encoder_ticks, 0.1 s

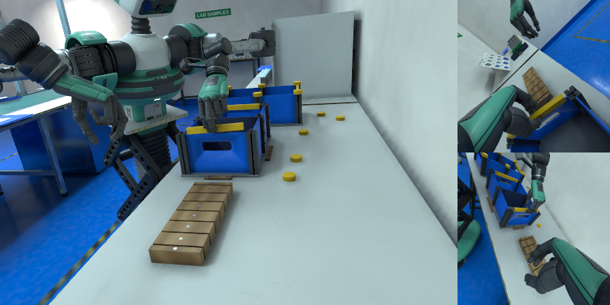R joints 109 87 -89 96 123 -81 -57, 446 -386 1008, -1 -1 -100, 38 92 -1, 21, tips 15 28 125, 24 64 126, 7 65 125, -10 40 66, -21 39 60. L joints 98 28 -88 109 72 -55 23, 459 -90 947, 8 -1 -100, -47 88 -5, 7, tips 15 -36 124, 24 -58 125, 7 -58 126, -10 -43 56, -22 -42 51. Torso joints 216. Base. Camera 1079 -660 1184, -66 66 -35, 73 68 -10
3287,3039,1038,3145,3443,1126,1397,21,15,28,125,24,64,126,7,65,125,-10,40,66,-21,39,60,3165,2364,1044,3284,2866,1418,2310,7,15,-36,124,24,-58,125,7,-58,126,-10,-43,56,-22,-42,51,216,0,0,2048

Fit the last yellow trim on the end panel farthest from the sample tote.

3287,3039,1038,3145,3443,1126,1397,22,15,28,125,24,64,126,7,64,125,-10,40,66,-21,39,60,3158,2363,1040,3282,2861,1425,2309,0,17,-51,119,22,-51,123,6,-51,122,-11,-43,56,-21,-41,51,216,0,0,2048
